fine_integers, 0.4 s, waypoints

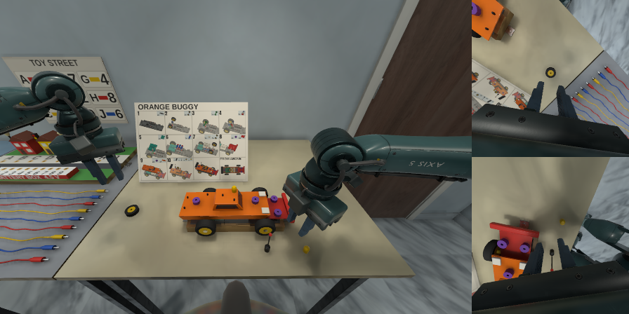R 334 -148 87, 1 6 -100, -89 -45 -3, 29. L 419 320 159, 0 0 -100, -44 90 0, 27. Base. Head 0 35. Camera 117 0 433, 82 0 -57, 0 -100 0
33402,-14758,8658,-26294,16184,403,2873,41895,32036,15950,7135,-30568,20,2663,0,0,0,9,6096

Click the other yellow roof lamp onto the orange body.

31293,-17846,5258,-27633,14977,-99,2873,41904,32040,15950,7137,-30571,7,2663,-3,0,0,38,6104
